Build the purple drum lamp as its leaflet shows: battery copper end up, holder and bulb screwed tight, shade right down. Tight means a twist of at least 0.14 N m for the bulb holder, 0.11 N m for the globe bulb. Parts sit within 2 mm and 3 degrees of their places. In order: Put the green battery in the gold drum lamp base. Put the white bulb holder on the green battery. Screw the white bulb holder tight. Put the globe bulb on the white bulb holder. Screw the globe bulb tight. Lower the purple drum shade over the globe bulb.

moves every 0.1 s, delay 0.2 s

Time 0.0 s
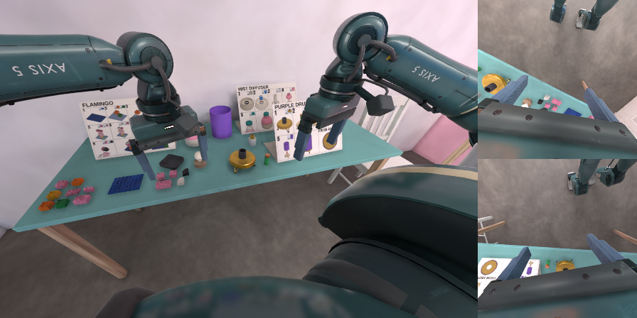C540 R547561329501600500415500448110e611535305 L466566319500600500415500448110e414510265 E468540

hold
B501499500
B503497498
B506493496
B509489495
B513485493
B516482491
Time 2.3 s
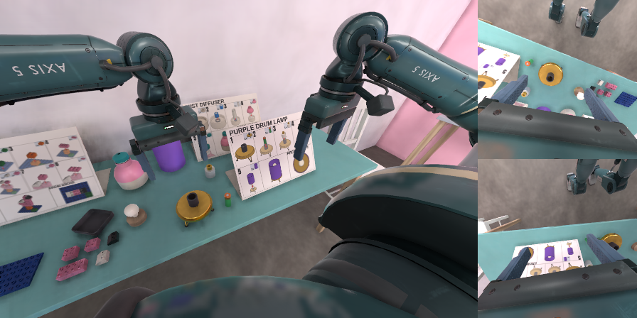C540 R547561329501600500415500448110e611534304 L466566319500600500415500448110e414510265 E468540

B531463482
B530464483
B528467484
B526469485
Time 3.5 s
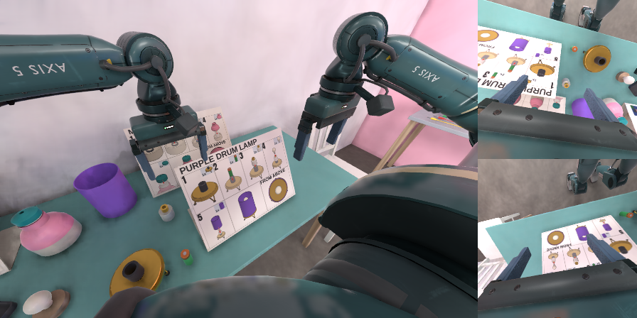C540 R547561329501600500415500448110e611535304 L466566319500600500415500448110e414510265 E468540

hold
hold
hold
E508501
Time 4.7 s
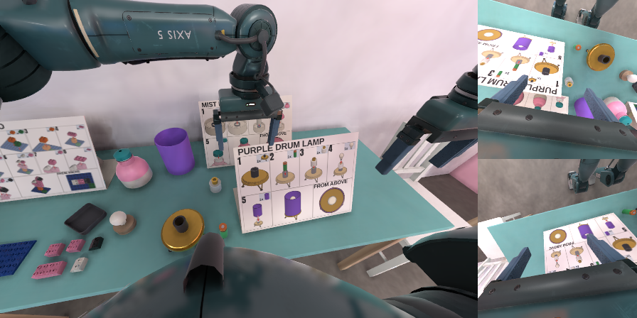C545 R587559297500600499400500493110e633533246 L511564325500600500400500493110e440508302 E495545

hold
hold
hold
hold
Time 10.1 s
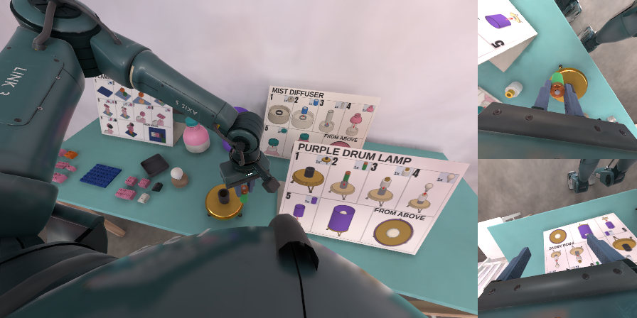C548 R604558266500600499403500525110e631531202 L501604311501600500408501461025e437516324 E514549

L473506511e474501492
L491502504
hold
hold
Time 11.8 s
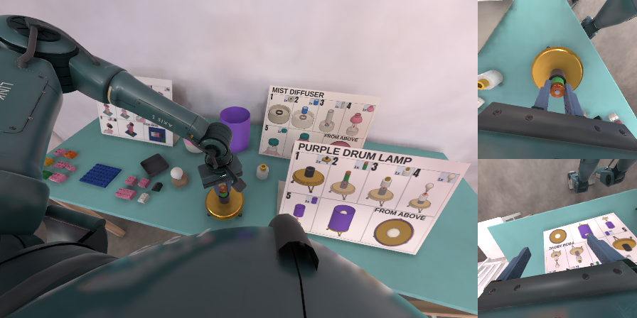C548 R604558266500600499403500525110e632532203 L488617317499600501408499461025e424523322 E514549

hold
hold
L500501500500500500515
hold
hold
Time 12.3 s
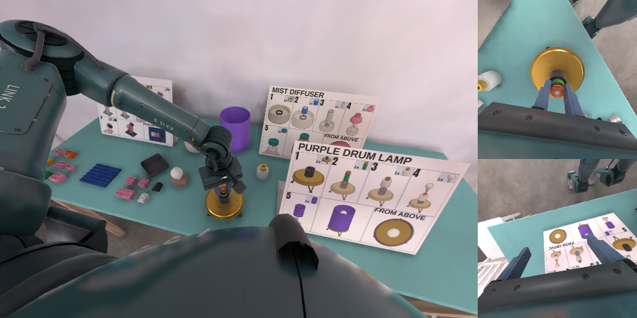C548 R604558266500600499403500525110e632532203 L488618317499600501408500461025e424524323 E514549

hold
hold
hold
L500484500500499500500
L501469500500496500500e494480494
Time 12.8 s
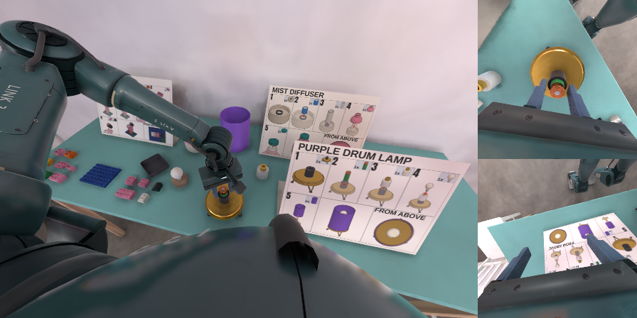C548 R604558266500600499403500525110e632532203 L488618317499600501408500461040e424524323 E514549

L504467504500481500500e496479494
L508476507500465500500e502486497
L515486515500457500500e511493501
L520493520499456500500e518497504
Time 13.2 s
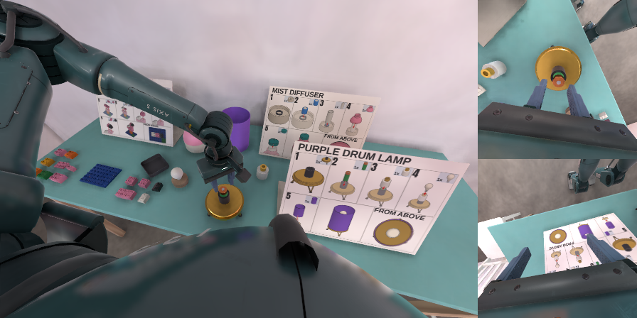C548 R604558266500600499403500525110e632531203 L489608318499600501417500445040e422518321 E514549

L522498521500455500500
L520502519500455500506
L520507519500455500500
L521510521500454499513
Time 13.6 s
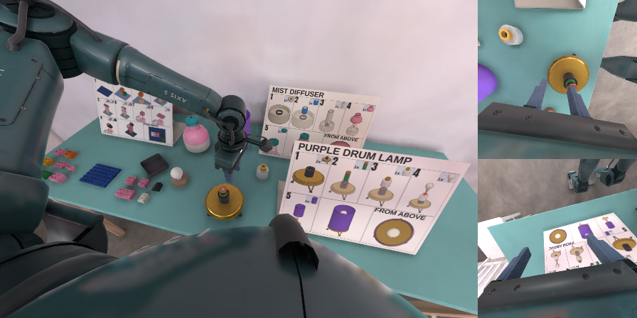C548 R604558266500600499403500525110e632532203 L497605325499600500466500406040e429516322 E514549

L524513523501455499500e528506505
L526516525501455500507
L528519527501456500500
L529522528500455500506
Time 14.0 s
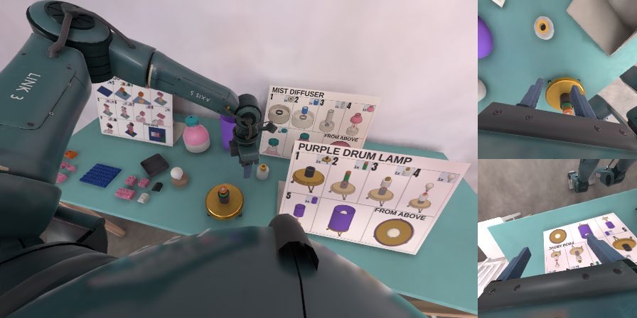C548 R604558266500600499403500525110e632532203 L506609334499600499530500405058e438519324 E514549

L527521527501455500500
L525519525501455500507
L523518523501455500500
L521517520501458500500
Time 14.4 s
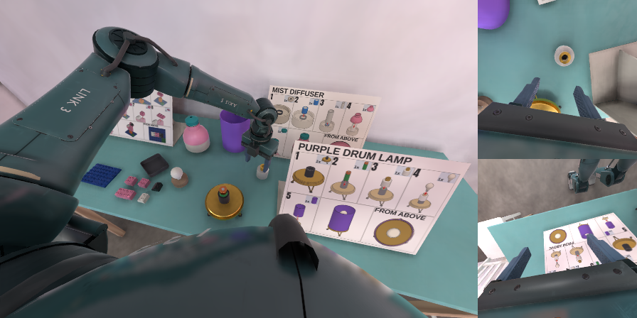C548 R604558266500600499403500525110e632532203 L518618345499600499582500443071e453527326 E514549

L513511513501474500500
L505504505501490499500
hold
hold
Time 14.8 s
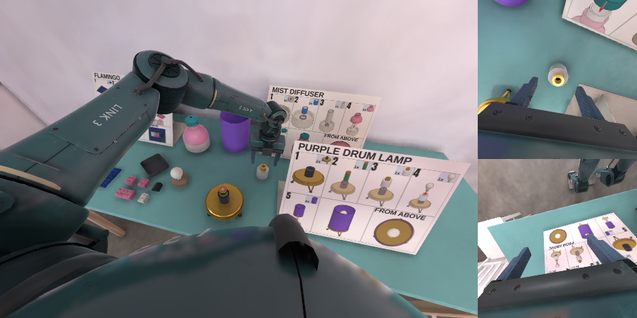C548 R604558266500600499403500525110e631532203 L525623352499600499599501488074e464534325 E514549

L500512501500501500497
L501525501500500500493
L501532500
L501529500500500500493
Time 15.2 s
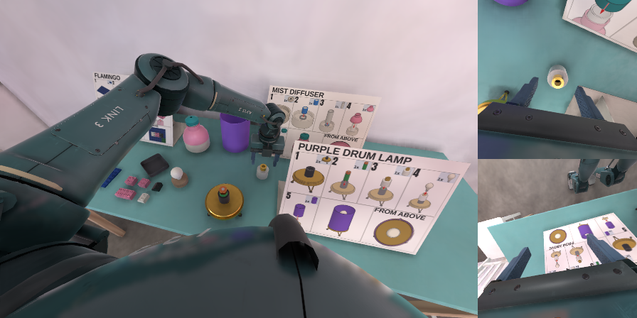C548 R604558266500600499403500525110e632532203 L525627352500600500599500488068e464535325 E514549

L500525500
L500519500
L499511500
hold
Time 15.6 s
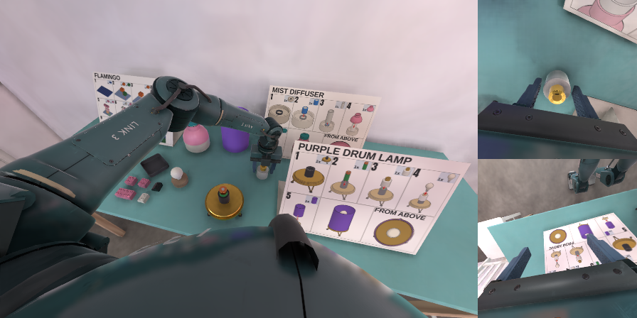C548 R604558266500600499403500525110e632532203 L525638352500600499599500488060e467544324 E514549

L500500500
L500500500500500500493
hold
L500500500
L500499500500500500493
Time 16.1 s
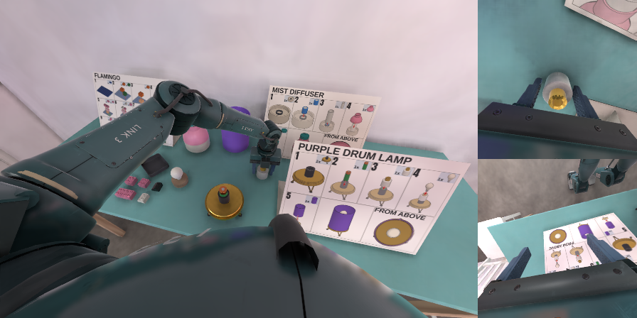C548 R604558266500600499403500525110e632532203 L525640352500600500599500488059e467546324 E514549

hold
L500500500500500500493
hold
L500500500500500500493
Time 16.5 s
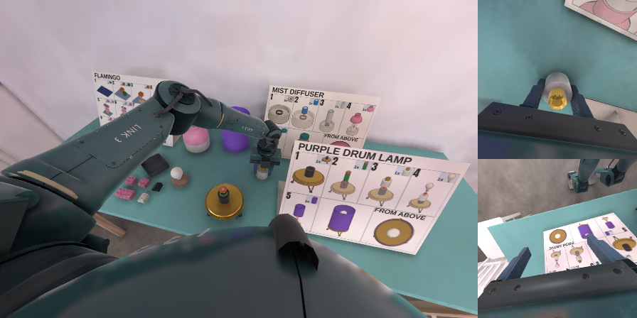C548 R604558266500600499403500525110e632532203 L525640352500600500599500488048e467546324 E514549

L500500500500500500504
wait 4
L500486500500495500500
L498471498500489500500
L493458494500481500500
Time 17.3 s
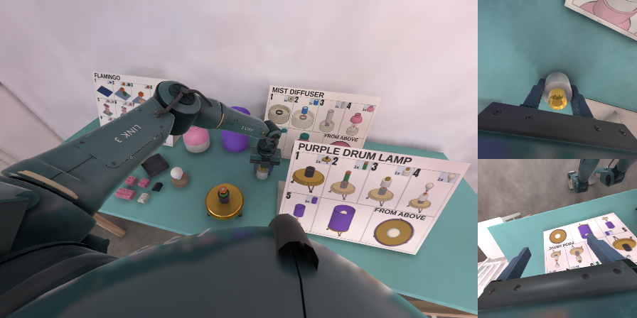C548 R604558266500600499403500525110e632532203 L525640352500600499599500488047e467546324 E514549

L488453488500477500500
L484450484500476500500
L481451481499476500500
L477456478499475500500
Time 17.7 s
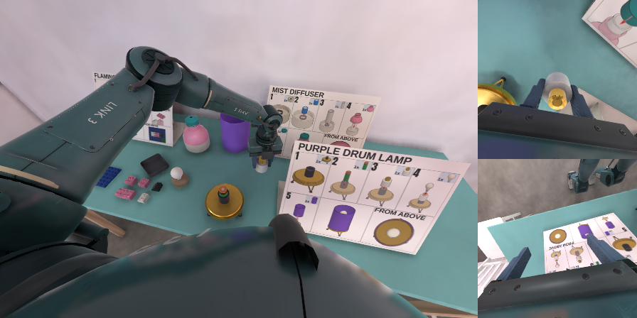C548 R604558266500600499403500525110e632532203 L522622349500600501599500516047e461533325 E514549

L473462474499472501500
L469474470499470501500e467470492
L466485467499469500500e463481493
L462497464499470500500e463487493
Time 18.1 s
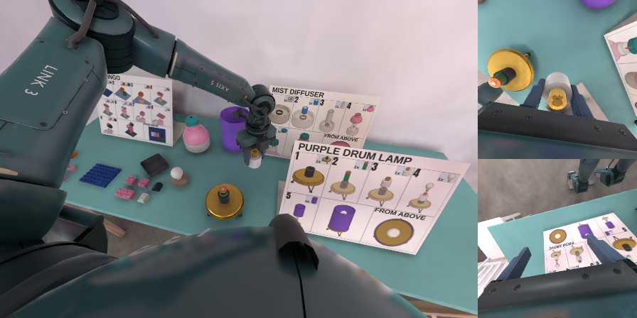C548 R604558266500600499403500525110e632532203 L512605339500600500586500551047e449515323 E514549

L460503462499470500500e462494493
L460507462499472501500e464498493
L463508465499476500500e467503493
L476506477499485500500e478504496
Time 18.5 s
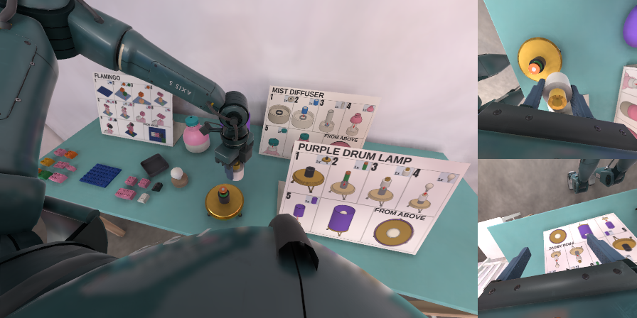C548 R604558266500600499403500525110e632532203 L496604325501600500556499583047e434509320 E514549

L491503491e492503499
Le500500500
L501500500
hold
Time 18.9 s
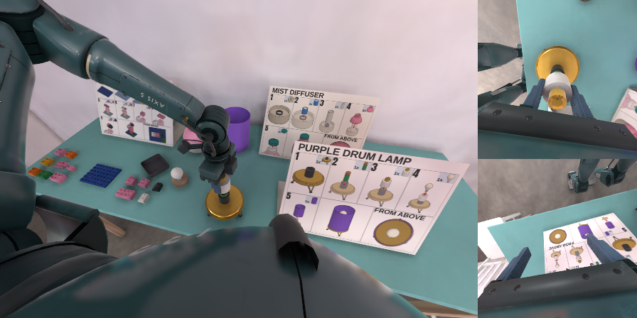C548 R604558266500600499403500525110e632531202 L488606317501600500541500591047e424510319 E514549

L500500500
L500506500e500507503
L500512501e499513505
L500518501e499521507
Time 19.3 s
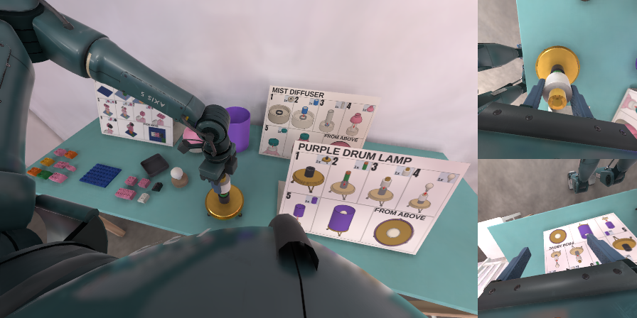C548 R604558266500600499403500525110e632532203 L488606317500600500541500591047e424509319 E514549

L500521500e498524507
L500517500e498523506
Re500499500 L500511500e497517503
L500508500e498513502
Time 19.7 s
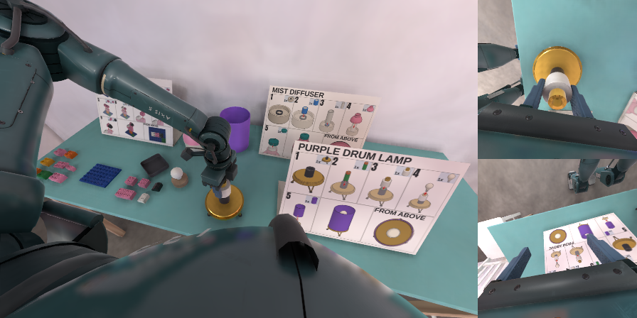C548 R604558266500600499403500525110e632532203 L488614317500600499541501591047e424517321 E514549

L500507500e498510501
L500504500e499507501
Le499503500
hold
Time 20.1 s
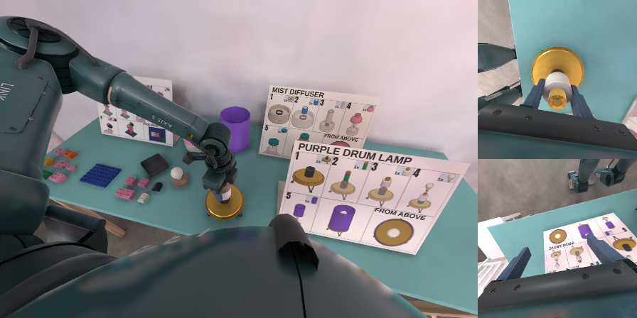C548 R604558266500600499403500525110e632531203 L488616317500600500541500591047e423523322 E514549

hold
L500502500500522500500e496511501
Re500498499 L500502500500545500500
L500502500500556500500
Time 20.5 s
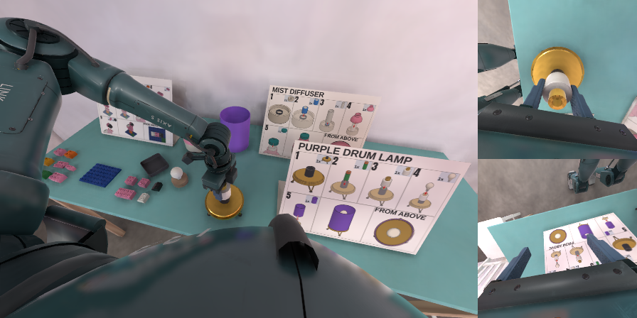C548 R604557266500600499403500525110e632532203 L488616317500600500543500590047e422523322 E514549

L500502500501557500500
L500502500501558500500
L500502500500558500500
L500502500500557500500e503497500
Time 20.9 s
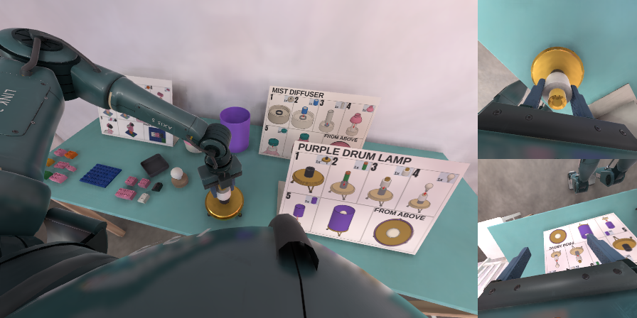C548 R604558266500600499403500525110e632532203 L488617317500600500594500533047e421526322 E514549

Re500500500 L500502500500557500500
L500502500500558500500
L500502500500558500500
L500502500500558500500e503497500
